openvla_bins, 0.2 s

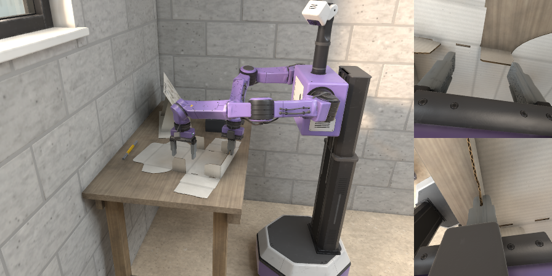R 111 66 1594, -8 95 31, -94 -17 29, 2. L -101 71 1491, 2 90 44, -94 -14 32, 83. Base. Camera 801, 0 -90 -43

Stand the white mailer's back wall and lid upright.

128 128 128 128 128 128 0 118 124 136 124 130 128 224 128 128 128
